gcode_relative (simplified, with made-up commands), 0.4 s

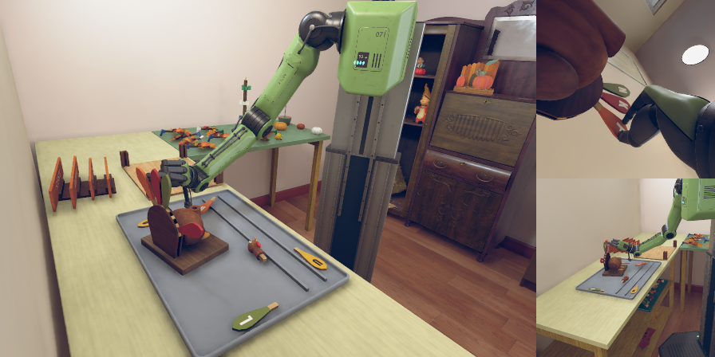R 550 -406 202, 90 -37 23, 22 85 48, 6, tips 13 32 124, 15 62 126, 6 44 68, -10 41 61. Base. Camera 1060 142 495, -85 -38 -37, -43 90 6

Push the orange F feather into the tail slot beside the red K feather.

G91 G1 X1.3 Y0.9 Z-2.6 A-0.3 B-2.1 C-1.1 S0.0
M100 (thumb) 0.2 4.1 -1.3
M100 (index) 0.8 -5.0 -1.2
M100 (middle) 0.1 -0.2 -0.9
M100 (ring) 0.0 0.1 -1.3
